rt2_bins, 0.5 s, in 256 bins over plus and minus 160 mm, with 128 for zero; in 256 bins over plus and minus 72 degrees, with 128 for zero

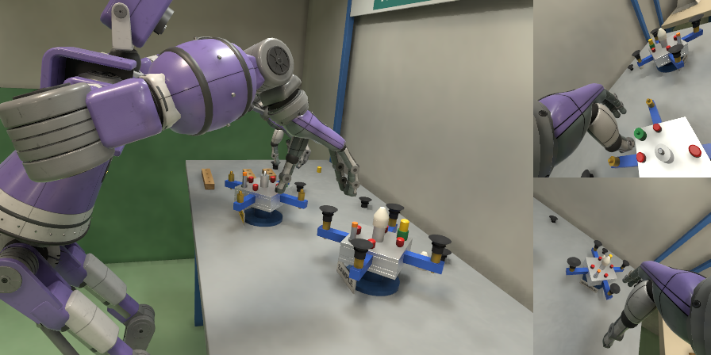R 433 -369 250, 0 0 -100, 100 0 0, 96, tips 15 -12 123, 21 106 124, 4 106 125, -13 107 122. L 514 61 171, 2 -1 -100, -88 47 -2, 48, tips 15 -15 124, 24 -78 126, 7 -79 126, -10 -40 66. Base. Camera 199 -972 468, 23 92 -31, 97 -22 6

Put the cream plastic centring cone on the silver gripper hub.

0 128 128 128 128 128 128 0 128 128 128 128 128 128 128 128 128 128 128 128 135 128 140 128 128 117 126 128 128 128 128 128 128 128 128 128 128 128 128 128 128 128
